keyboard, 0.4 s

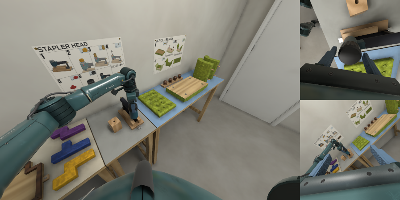R 346 76 75, -41 30 86, 87 41 27, 110. L -105 424 446, 1 100 -1, -24 1 97, 72. Base. Head -3 40. Camera 590, 0 64 77, 100 0 0

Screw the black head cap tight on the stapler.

L> x24
